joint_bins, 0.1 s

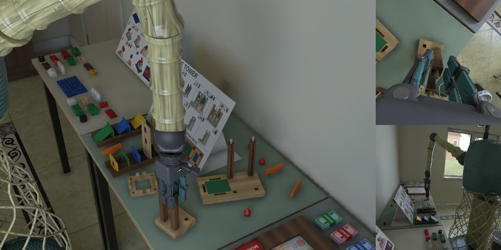R joints 143 49 -36 123 80 8 131, 356 -621 159, 0 0 -100, -100 -2 0, 34. Torso joints 829. Base. Camera -306 -1383 1140, 56 59 -58, 71 -70 -2

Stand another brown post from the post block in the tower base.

130 129 127 129 126 129 129 78 128 128 128 128
